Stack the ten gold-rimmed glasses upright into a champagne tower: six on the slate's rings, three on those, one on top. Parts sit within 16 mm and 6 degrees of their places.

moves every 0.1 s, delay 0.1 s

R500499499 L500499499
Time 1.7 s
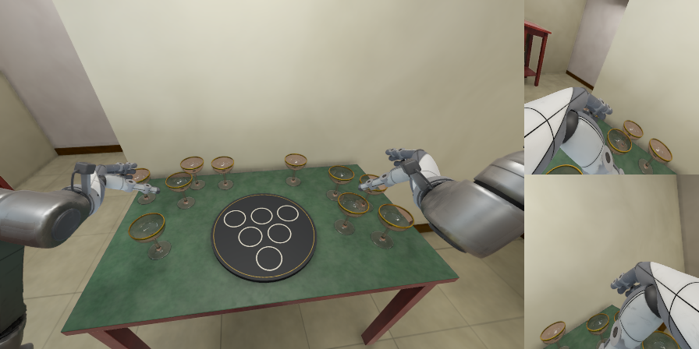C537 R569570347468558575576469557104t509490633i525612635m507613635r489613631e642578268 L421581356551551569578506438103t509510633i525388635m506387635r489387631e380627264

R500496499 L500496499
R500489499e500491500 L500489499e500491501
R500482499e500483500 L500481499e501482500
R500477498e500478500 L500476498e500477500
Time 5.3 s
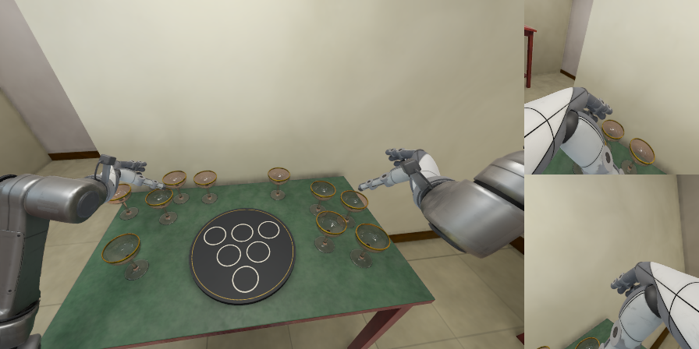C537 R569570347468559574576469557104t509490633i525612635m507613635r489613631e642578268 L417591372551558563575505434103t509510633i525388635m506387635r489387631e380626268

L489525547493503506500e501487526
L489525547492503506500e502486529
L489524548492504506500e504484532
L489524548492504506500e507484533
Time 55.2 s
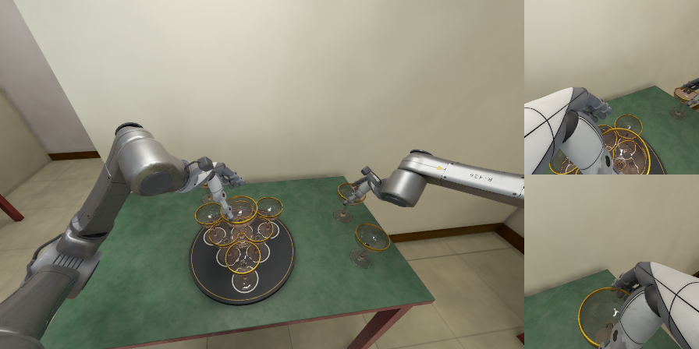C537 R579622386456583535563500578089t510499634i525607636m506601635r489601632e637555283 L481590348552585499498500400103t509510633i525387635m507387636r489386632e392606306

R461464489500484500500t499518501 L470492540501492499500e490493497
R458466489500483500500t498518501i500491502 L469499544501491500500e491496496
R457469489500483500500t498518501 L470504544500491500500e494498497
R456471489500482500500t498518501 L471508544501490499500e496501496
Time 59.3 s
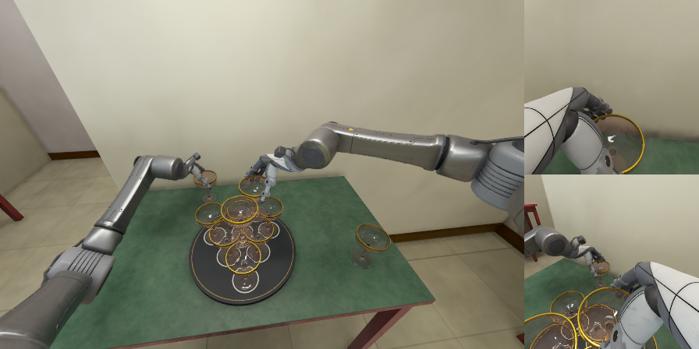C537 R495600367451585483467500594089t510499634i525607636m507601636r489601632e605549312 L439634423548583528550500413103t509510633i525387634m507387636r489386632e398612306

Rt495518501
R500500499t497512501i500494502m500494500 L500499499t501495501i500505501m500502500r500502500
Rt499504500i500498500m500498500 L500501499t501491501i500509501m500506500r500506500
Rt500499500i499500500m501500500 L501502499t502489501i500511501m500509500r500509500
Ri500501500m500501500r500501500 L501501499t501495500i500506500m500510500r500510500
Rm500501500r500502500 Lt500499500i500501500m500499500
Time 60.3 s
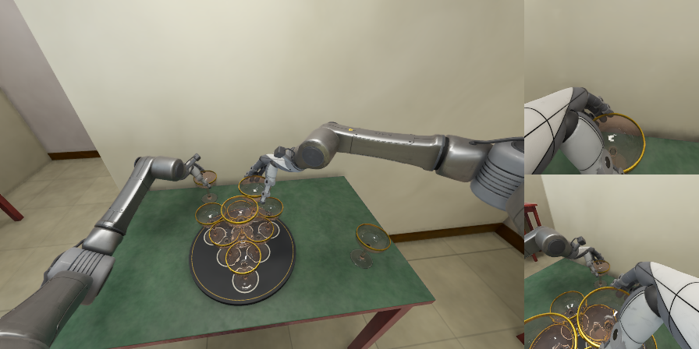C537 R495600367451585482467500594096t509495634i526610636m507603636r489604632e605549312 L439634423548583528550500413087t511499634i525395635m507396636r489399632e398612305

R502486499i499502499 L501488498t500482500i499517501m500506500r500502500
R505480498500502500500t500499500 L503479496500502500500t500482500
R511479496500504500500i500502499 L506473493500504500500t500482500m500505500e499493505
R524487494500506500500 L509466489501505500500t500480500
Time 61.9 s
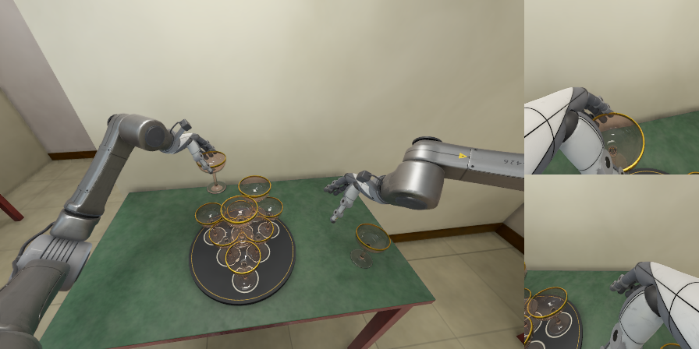C537 R550605356449586511522500598104t509490633i524607636m506613636r489613632e641541275 L457592393555583509515501401085t511498634i526396635m507397635r489401632e389602307

R546520486500514498500 L516491460500509500500t499481500e497503495
R544520487500513498500 L514495462499508500500t498481500e497505494
R539519487500511499500 L512499466499507500500t498481500e498506494
R532517489500509499500 L510502472499505499500t498481500
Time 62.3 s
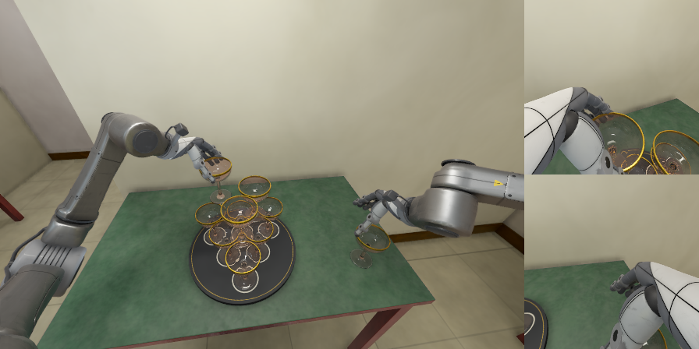C537 R573615350454586522544500590104t509490633i524607636m506613636r489613632e647542263 L465588374556583501501501400085t511498634i526396635m507397635r489401632e386603305

R525515491500506499500 L507504478499504499500t498481500
R516512494500504500500 L504504485t498481500
R509508496500503500500 L502505491500502500500t498481500
R504504498 Lt498481500
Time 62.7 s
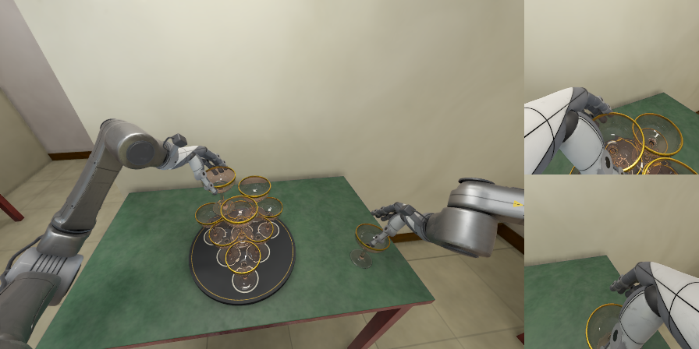C537 R584622347457586527553500585104t509490633i524607636m506613636r489613632e649543256 L468589364556583498496500400085t511498634i526396635m507397635r489401632e385606302

Lt498481500
L499498499t498481500
Lt498481500
Lt498481500
Lt498481500
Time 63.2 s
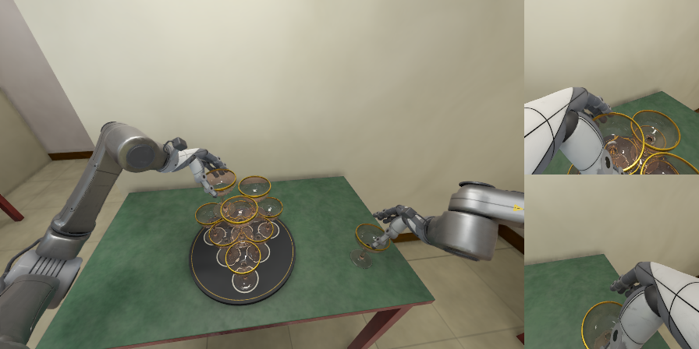C537 R586624346458586527554500584104t509490633i524607636m506613636r489613632e649544255 L469590363556583497494500400085t511498634i526396635m507397635r489401632e385606301

R498499499 L499499499t498481500
Lt497481500
Lt497481500m501504500
R499499499 Lt497481500
Lt497481500
L499499499t497481500m500504500
R500502499 L499502499t497481500
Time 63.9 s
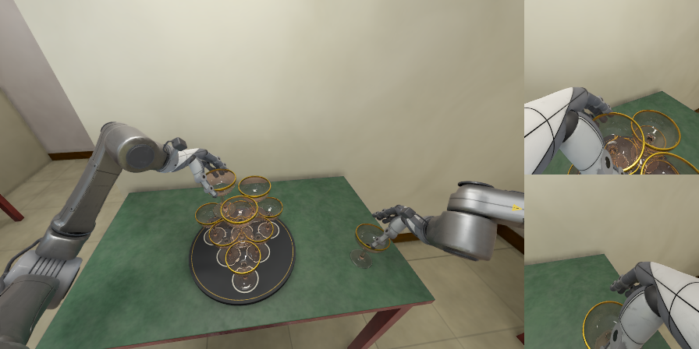C537 R585624346458586527554500584104t509490633i524607636m506613636r489613632e649544256 L468591363556583497494500400085t511498634i526396635m508397635r489401632e385606301

R500507499 L499506498500500501500t497481500
R499512499 L500511498t497481500
R499515499 L500514499500500501500t497481500e502509494
R500515499500500499500 L499514499500500502500t497481500e503509495
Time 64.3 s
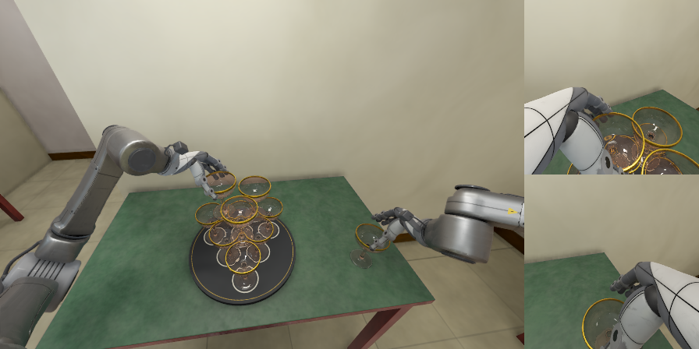C537 R585626346458586527554500584104t509490633i524607636m506613636r489613632e649546257 L468593363555583497494500400085t511498634i526396635m508397635r489401632e385607300

R500513499 L499511499t497481500
R500509499 L500508498t497481500
R500505499 L500505498t497481500
R500502499 L499502499t497481500
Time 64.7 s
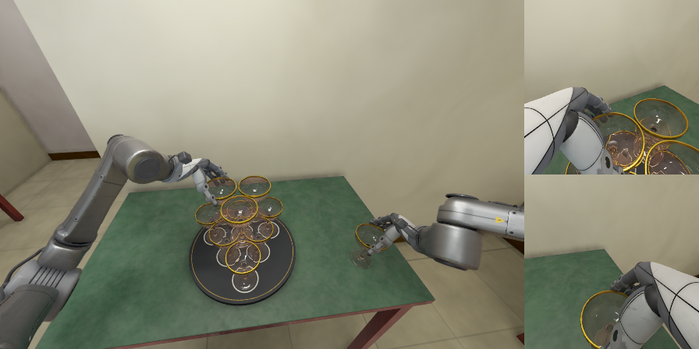C537 R585633346458587527554500584104t509490633i524608636m506613636r489613632e649549258 L468599363554584497494500400085t511498634i526396635m508397635r489401632e385610297

Lt497481500
Lt497481500
L500499499t497481500
Rt500501501m500499500 Lt497482500
R499500498t501507501i501501499m500496500r500497500 L500500499t499491500i499507501m500502500
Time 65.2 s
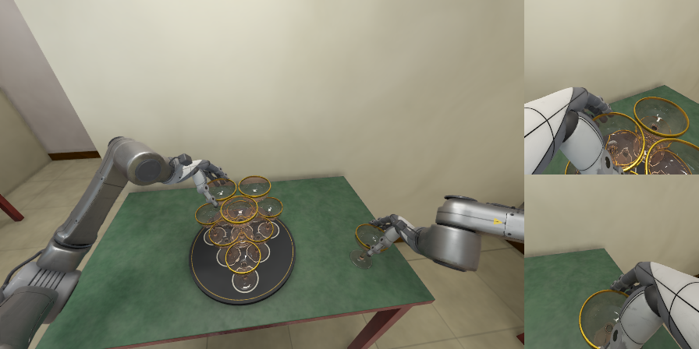C537 R585634346458587527554500584104t509490633i524608636m506613636r489613632e649550258 L468600363554584497494500400085t511498634i526396635m508397635r489401632e385611297

R499502498i501500499m500495500r500496500 Lt500500501i500499500m500499500
Rt500501500i500504499m500496500r500496500 Lt500501500r500499500
Rt500498501i500505499m500496500r500496500 Lm500499500
Rm500496500r500496500 Li500499500m500499500r500498500
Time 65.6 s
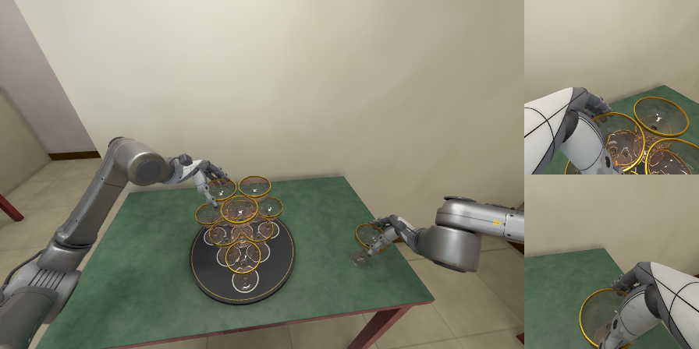C537 R585634346458587527554500584101t509492633i525609636m506608636r489608632e649550258 L468600363554584497494500400089t510500634i526394635m508396635r489400632e385611297

Rm500496500r500496500 Lt500501500m500498500r500497500
Rm500496500r500496500 Lt499506500i500495500m500495500r500494500
Rm500496500r500496500 Lt499509500i499493500m499492500r500490500
Rm500496500r500496500 Lt499508499i499495500r500491500
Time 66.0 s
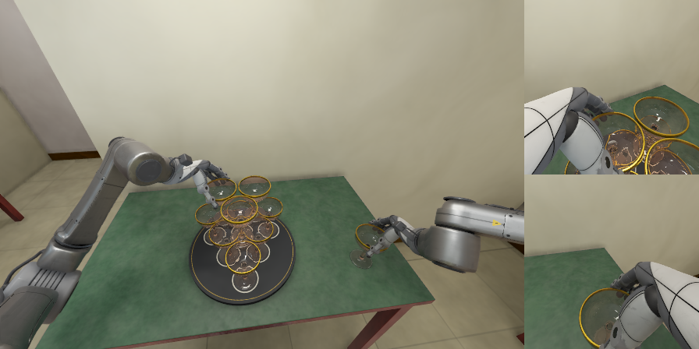C537 R585634346458587527554500584100t509490633i525610636m506603636r489603632e649551258 L468600363554584497494500400097t510505634i526390635m508392636r489395632e385611297

Rm500495500r500496500 Li499499500r500494500
Rm500495500r500496500 Lt500501500
Rt500507502i499500500m500500499r500502500
Rt500516503i500496501m500499499
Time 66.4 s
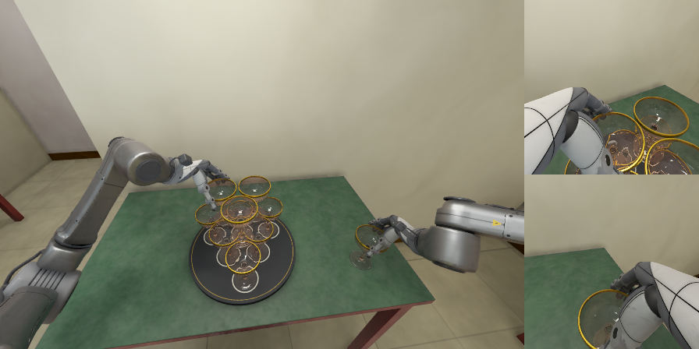C537 R585634346458587527554500584099t509489633i525610636m506599636r489598632e649550258 L468600363554584497494500400103t509510633i525389635m507387635r489387632e385611297

Rt500523504i500491502m500496500
R499495499t499519503i500491502m500491500 L500497499
R499489499t499516502i499491502m500487500 L500493499
R495479499t498515501r500499500 L499488499500499500500
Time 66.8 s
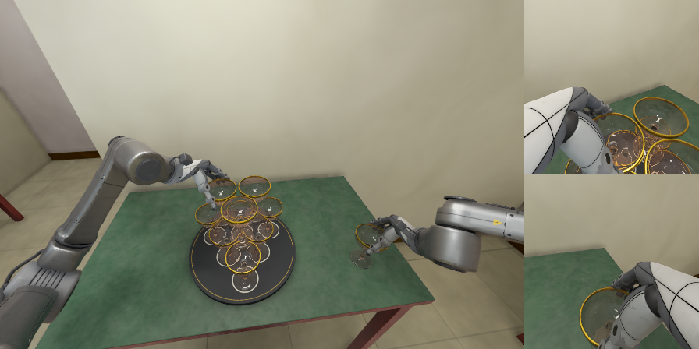C537 R585633346458587527554500584092t510497635i525607636m506603635r489601632e649550258 L468599363554584497494500400103t509510633i525389635m507387635r489387632e385611297

R489470499t498515502 L499484499
R482462499500499500500t498516502 L496483498500499500500
R475457499t498516502e495482509 L492484496500498500500
R470454499500498500500t498517502i500494501m500490499e493482513 L486487493500497500500
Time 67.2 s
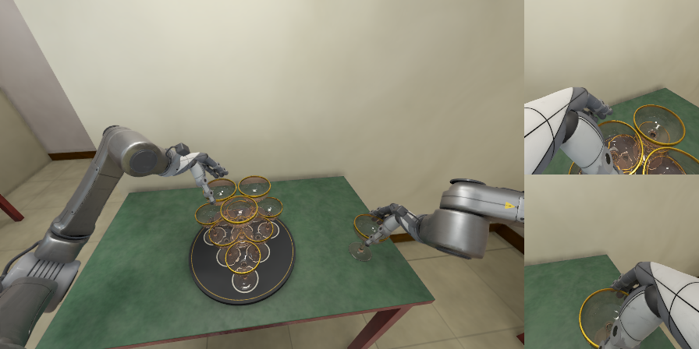C537 R581622346458587527554500584091t510496635i524606637m506601636r489601632e649545258 L468594363554584497496500400103t509510633i525389635m507387635r489387632e384607300

R467454499t498517501e492484516 L479490491500496500500
R466455499500498501500t498517501 L473493489500495500500
R465456500t497516502i500493502 L469494487500494500500e483500480
R464457500500498500500t497515502m500489500 L466496485500493500500e482501476
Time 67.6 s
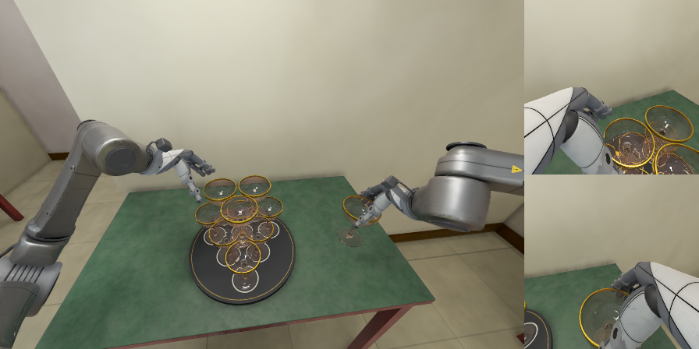C537 R567603346457587526552500585089t510498635i525606637m506601635r489601632e646537264 L460589360554584501502500400103t509510633i525389635m507387635r489387632e379604296

R462459501500498500500t497515502 L465497485500492500500e481500475
R460460502500498500500t497516502 L465498485500492500500e481499474
R460461502500498500500t497516501 L465499485500492500500e482499472
R459463502500498500500t497517501 L466499484500492500500e483498471
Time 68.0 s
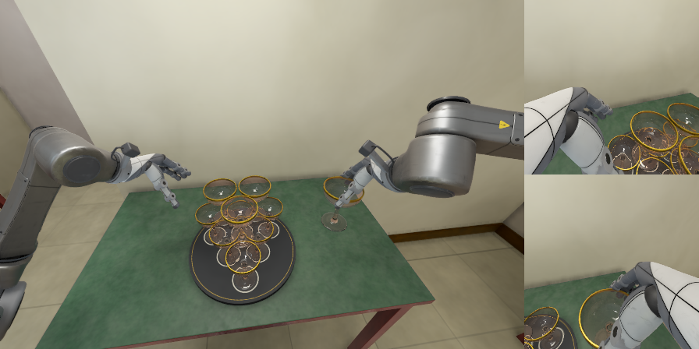C537 R549583347457587525550500587091t510496635i525606637m506601636r489601632e639531276 L443588354554584508515500401103t509510633i525389635m507387635r489387632e370604285

R457465503500498500500t497516501 L466498484500492501500e485499472
R455468504500498500500t496515502m501490499 L466498485499492501500e487500473
R455470504t496515502 L466499485499492500500e489501472
R453472505501498501500t496516502 L466499485500492500500e490501471
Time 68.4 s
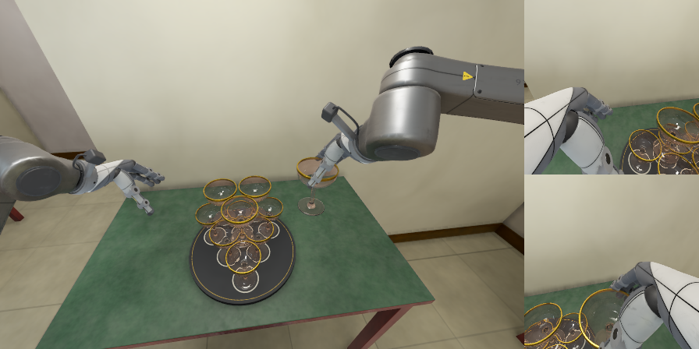C537 R530569349456587523547500588090t510496634i525606637m507600636r489601632e626524291 L428588348552584514527500404103t509510633i525389635m507387635r489387632e364605272

R452475505501498501500t496517501i499494501 L466499485500492500500e491501472
R451478506500498500500t496517501 L468498485500493501500e493501474
R450482507t496516501 L470498486500494501500e495501476
R451487507501499501500t496515501 L473498487500495500500e497501479
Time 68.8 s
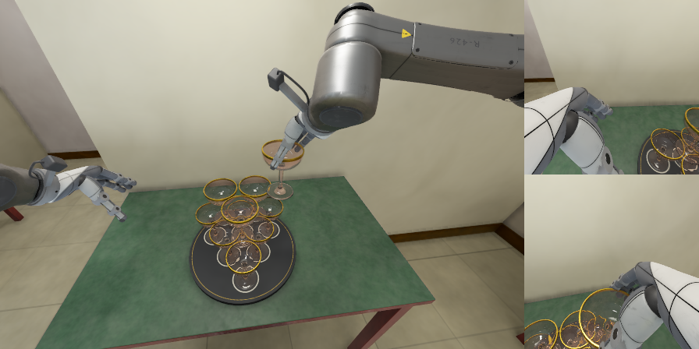C537 R509559352456587522545501589089t510498634i525605637m507601636r489601632e608517304 L413588342550584521538500407103t509510633i525389635m507387635r489387632e360605259

R452491508501498501500t496515501i499493501 L476499489500495500500e498502482
R458495507t496515501 L481498490500496501500e498501486
R465500506t495515501 L485498492500497500500
R475503504t495515502i500494502 L489498494
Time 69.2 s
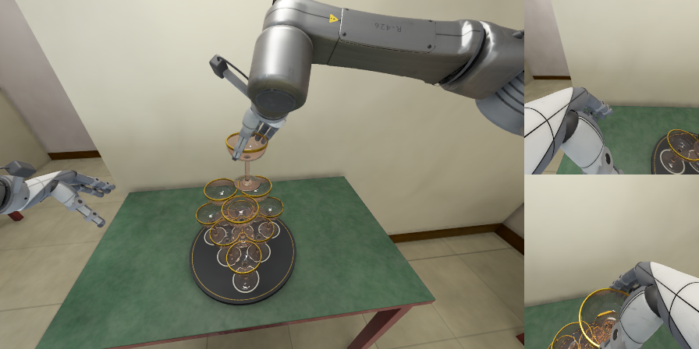C537 R489556356455587521543501590089t510498634i525605637m507601636r489601632e588514313 L403587338549584524544500410103t509510633i525389635m507387635r489387632e359606250

R485505502t495515502 L492499495499499500500
R494504501t495515501 L496499496
Rt495516501i499494501 L500498498
R501499499t495516501
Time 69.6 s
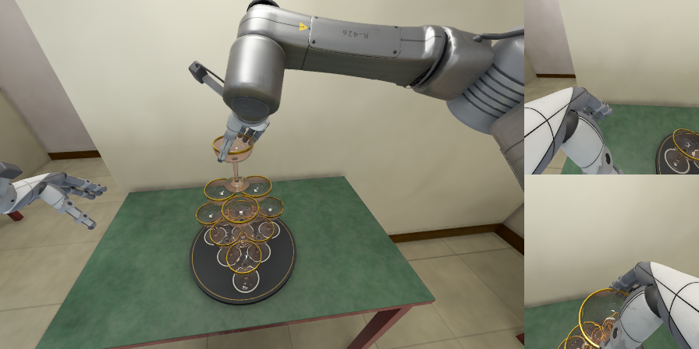C537 R482558358455587521543500590090t510497634i525606637m507601636r489601632e580515316 L399587337549584524545499411103t509510633i525389635m507387635r489387632e358606247

Rt495515501
Rt495515501
Rt495515501
R502498498t495515501
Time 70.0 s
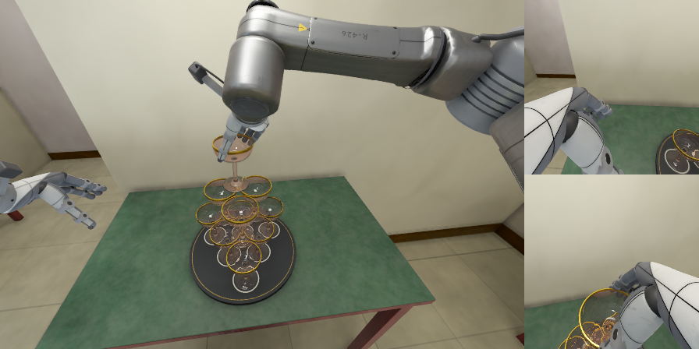C537 R482558358455587522543500590089t510498634i525605637m507601636r489601632e580515316 L399587337549584524545499411103t509510633i525389635m507387635r489387632e358606247

R503498498t495514501 L502499499
Rt495514501
Rt495514502
Rt495514502
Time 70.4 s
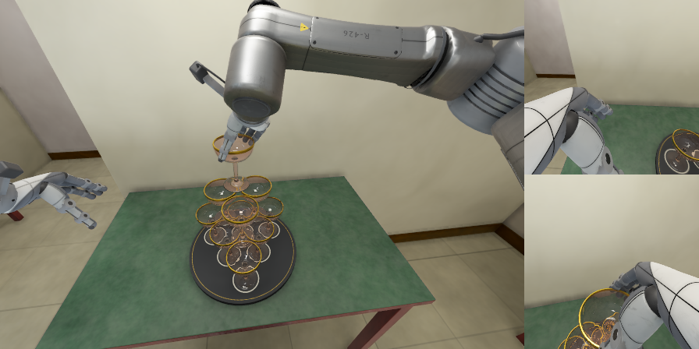C537 R482558358455587522543500590089t510498634i525605637m507601636r489601632e580515316 L400587337549584524545499411103t509510633i525389635m507387635r489387632e358606247

Rt495515501
R502500498t495516501
R502504499t495515501
R502508499500499499500t494515501
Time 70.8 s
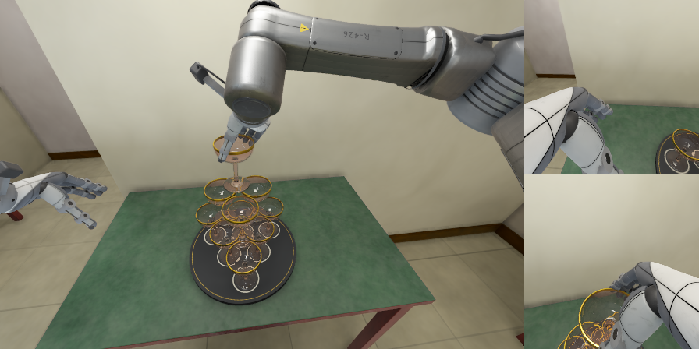C537 R483559358455587522543500590089t510497634i525605637m507601636r489601632e580515316 L400587337549584524545499411103t509510633i525389635m507387635r489387632e358606247

R501512499501499499500t494515501
R501514499501500499500t494515501
R502512499t494514501
R502509498500500499500t494514501
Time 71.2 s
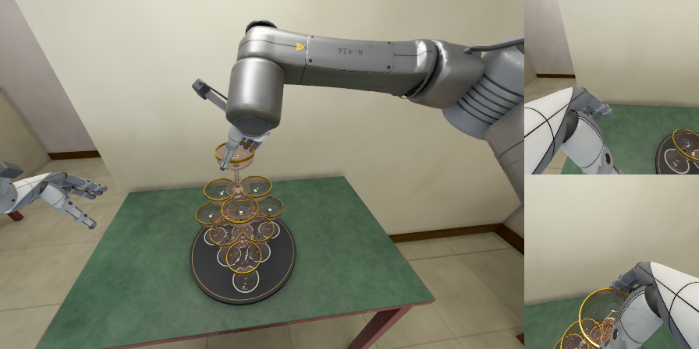C537 R483564358456587522543499590089t510497634i525605637m507601636r489601632e580518317 L400587337549584524545499411103t509510633i525389635m507387635r489387632e358606247

R501506498t494514501
R501503499t494514501
Rt494514501
R501499499t494514501
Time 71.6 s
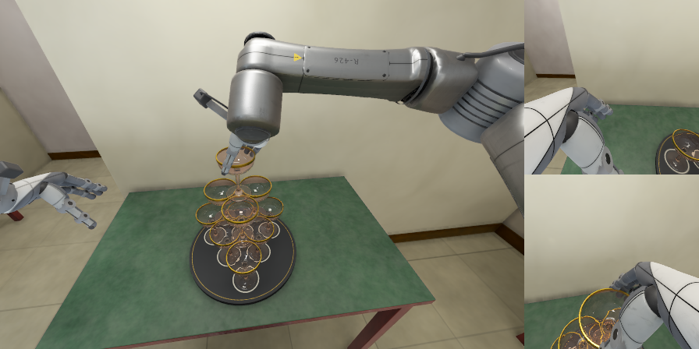C537 R483567358457587522543499590089t510497634i525605637m507601636r489601632e580519317 L400587337549584524545499411103t509510633i525389635m507387635r489387632e358606247

R501499498t494514501
Rt494514501
Rt495510501i500496501m500493500
R501499499t499503500i500499500m500498500
Rt500499500i500501500m500501500
Rr500501500
Rm500501500r500502500
Rt500500501i499500500m500501500
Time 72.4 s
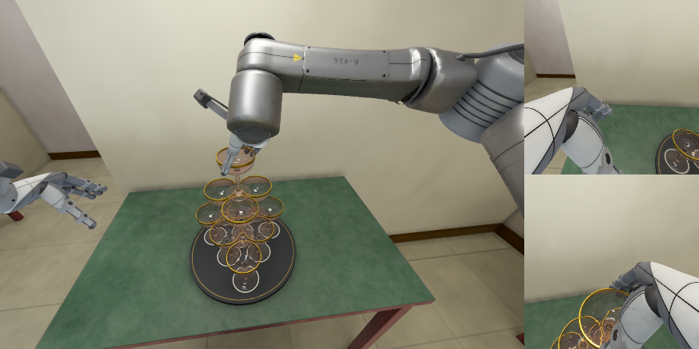C537 R483567358457587522543499590093t510495634i525607637m507602636r489601632e580519317 L400587337549584524545499411103t509510633i525389635m507387635r489387632e358606247

Rt500498500m500503500r500504500
Rt500497499i500502499m500507500r500507500
Rt500497499i500504499m500509500r500509500
Rt500497499i500505499m499507500r500507500
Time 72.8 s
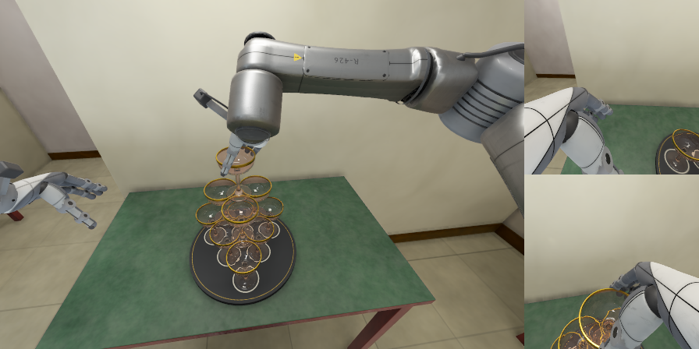C537 R483567358457587522543499590100t509492633i525607636m507608636r489608632e580519317 L400587337549584524545499411103t509510633i525389635m507387635r489387632e358606247

Ri500506498
Ri500502499
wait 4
R501498499
R501493498
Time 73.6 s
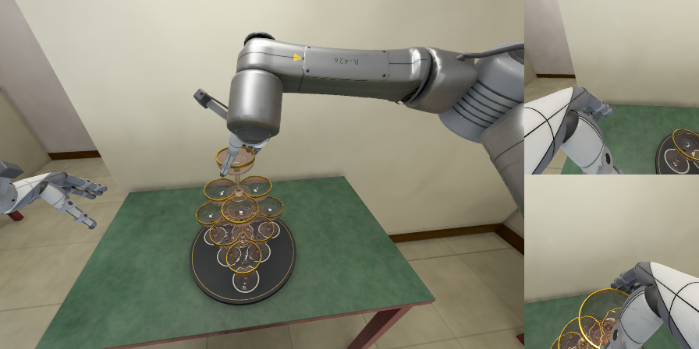C537 R483567358457587522543499590104t509489633i525612635m506613636r489613632e580519317 L400587337549584524545499411103t509510633i525389635m507387635r489387632e358606247

R501486497
R503479495
R508477492
R518481485
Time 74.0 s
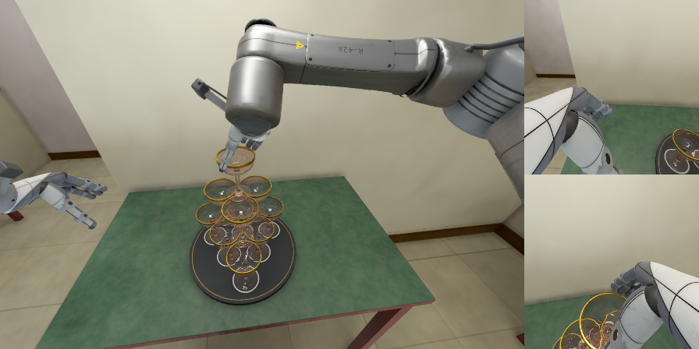C537 R483562357457587522543499590104t509489633i525612635m506613636r489613632e580516316 L400587337549584524545499411103t509510633i525389635m507387635r489387632e358606247

R527488476
R535492470 L502498499
R540496466
R542498464
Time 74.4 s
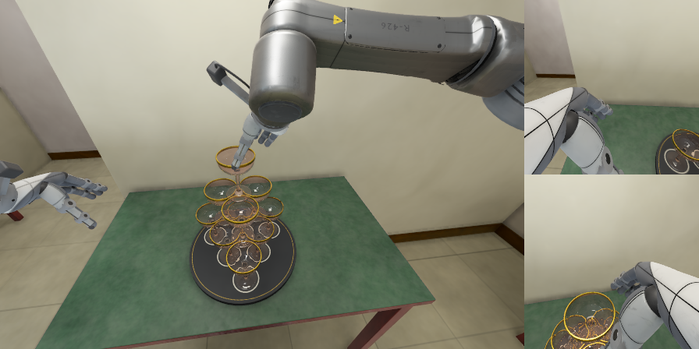C537 R493556348457587522543498590104t509489633i525612635m506613636r489613632e591512311 L400587337549584524545499411103t509510633i525389635m507387635r489387632e358606247

R541499464
R539498466
R537498468
R531498472
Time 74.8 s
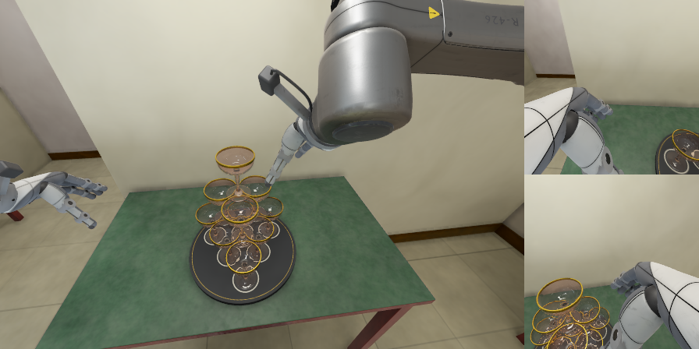C537 R508556335456587523543498590104t509489633i525612635m506613636r489613632e607511301 L400587337549584524545499411103t509510633i525389635m507387635r489387632e358606248

R525498478
R518498484
R512499489
hold
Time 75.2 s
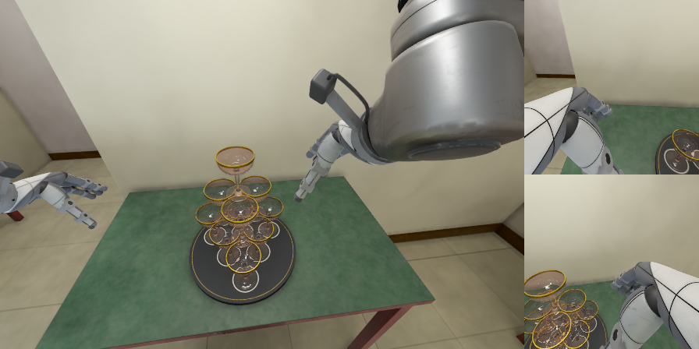C537 R521555324457587522543498590104t509489633i525612635m506613636r489613632e618511293 L399587337549584524545499411103t509510633i525389635m507387635r489387632e358606248

R502500498
hold
hold
hold
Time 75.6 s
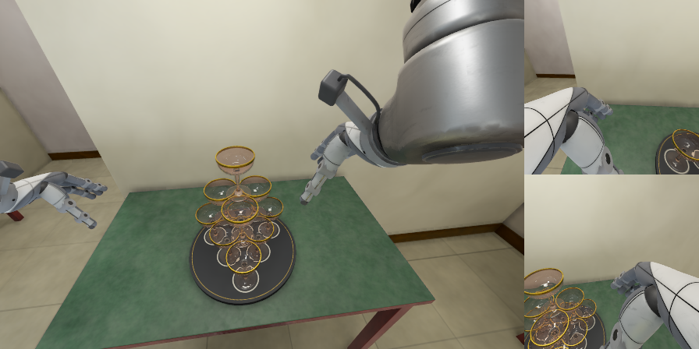C537 R522555323457587522543499590104t509489633i525612635m506613636r489613632e619511292 L399587337549584524545499411103t509510633i525389635m507387635r489387632e358606248

hold
hold
hold
hold
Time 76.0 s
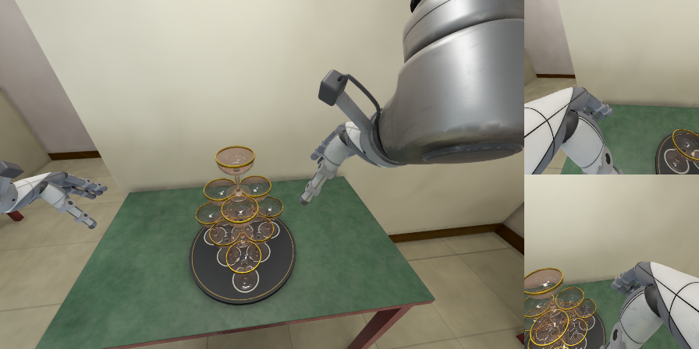C537 R522555323457587522543499590104t509489633i525612635m506613636r489613632e619511292 L399587337549584524545499411103t509510633i525389635m507387635r489387632e358606248

hold
hold
hold
hold
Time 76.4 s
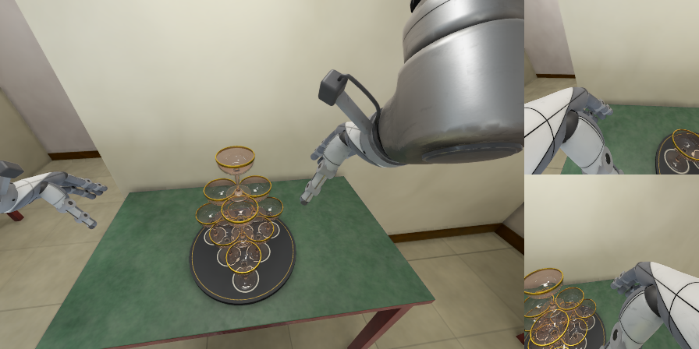C537 R522555323457588522543499590104t509489633i525612635m506613636r489613632e619511292 L399587337549584524545499411103t509510633i525389635m507387635r489387632e358606248

done
